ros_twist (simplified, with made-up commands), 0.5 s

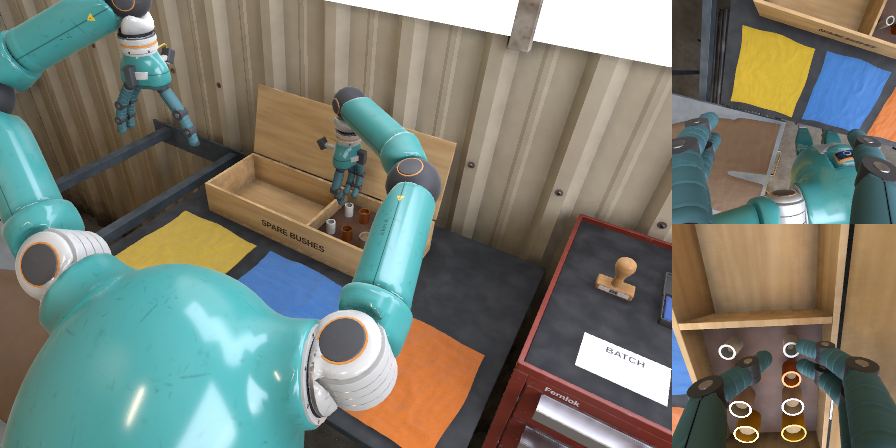R 634 -34 118, 0 0 -100, 98 -20 0, 24, tips 0 -21 145, 12 20 146, -12 20 147. L 364 247 361, 0 0 -100, 0 -100 0, 126, tips 0 75 145, 12 -74 147, -12 -74 147. Base. Camera -280 -339 789, 74 27 -62, 36 -93 2

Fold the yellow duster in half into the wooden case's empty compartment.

right_twist: {linear: {x: -0.013, y: 0.013, z: 0.003}, angular: {x: 0.00, y: 0.00, z: 0.00}}
right_gripper: {position: 0.045}
right_thumb: {thumb_x: 0.000, thumb_y: -0.026, thumb_z: 0.000}
right_index: {index_x: 0.000, index_y: 0.027, index_z: 0.002}
right_middle: {middle_x: 0.000, middle_y: 0.024, middle_z: 0.000}
left_twist: {linear: {x: 0.004, y: 0.009, z: -0.014}, angular: {x: 0.00, y: 0.00, z: -0.09}}
left_gripper: {position: 0.112}
left_thumb: {thumb_x: 0.000, thumb_y: -0.024, thumb_z: 0.000}
left_index: {index_x: 0.000, index_y: 0.024, index_z: 0.000}
left_middle: {middle_x: 0.000, middle_y: 0.024, middle_z: 0.000}
cmd_vel: {linear: {x: 0.000, y: 0.000}, angular: {z: 0.000}}
